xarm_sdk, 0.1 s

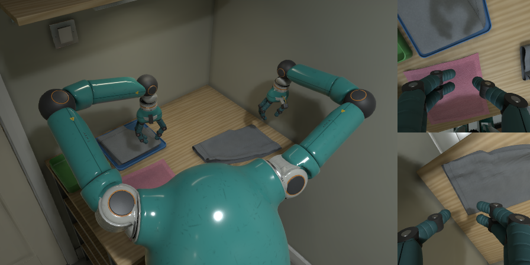R 459 -451 952, 12 1 -99, 10 99 3, 40, tips 0 -29 145, 12 28 147, -12 28 147. L 466 59 959, 0 0 -100, -8 -100 0, 26, tips 0 22 145, 12 -21 146, -12 -21 146. Base. Camera -436 239 1820, 68 -28 -67, -35 -94 4
right.set_servo_cartesian([458.7, -451.3, 951.9, 178.5, 6.7, 174.1])
right.set_gripper_position(270)
right.move_thumb(0.0, -29.3, 145.1)
right.move_index(11.5, 28.1, 146.5)
right.move_middle(-11.5, 27.6, 146.6)
left.set_servo_cartesian([466.5, 59.2, 958.8, 179.8, 0.3, -4.4])
left.set_gripper_position(176)
left.move_thumb(0.0, 22.1, 145.4)
left.move_index(11.5, -20.8, 146.5)
left.move_middle(-11.5, -21.4, 146.5)
base.move(0.0, 0.0, 0.0)

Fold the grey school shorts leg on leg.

right.set_servo_cartesian([453.3, -453.6, 941.9, 176.0, 6.5, 171.3])
right.set_gripper_position(269)
right.move_thumb(0.0, -29.4, 145.1)
right.move_index(11.5, 27.6, 146.4)
right.move_middle(-11.5, 27.7, 146.5)
left.set_servo_cartesian([466.6, 59.1, 958.8, 179.8, 0.2, -4.4])
left.move_thumb(0.0, 22.0, 145.4)
left.move_index(11.5, -20.7, 146.5)
left.move_middle(-11.5, -21.3, 146.5)
